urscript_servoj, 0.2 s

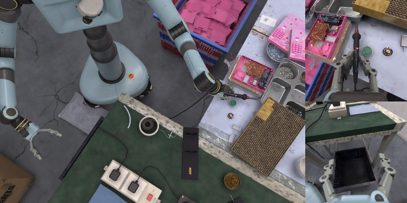R joints 4 32 93 77 -47 128, 545 -307 734, 68 54 -50, 60 -80 -3, 104. L joints 25 26 90 -15 -98 48, 510 553 785, 12 65 -75, 87 -43 -24, 18. Torso joints 353. Camera 789 122 1848, -30 7 -95, 24 97 -1
servoj([0.0761, 0.5575, 1.6207, 1.3430, -0.8227, 2.2280]) # right
rq_move(0) # right
servoj([0.4313, 0.4524, 1.5744, -0.2659, -1.7165, 0.8425]) # left
rq_move(211) # left
set_torso([0.353])

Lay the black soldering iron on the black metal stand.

servoj([0.0766, 0.5568, 1.6188, 1.3440, -0.8230, 2.2261]) # right
servoj([0.4678, 0.4302, 1.6715, -0.2590, -1.7604, 0.6871]) # left
rq_move(255) # left
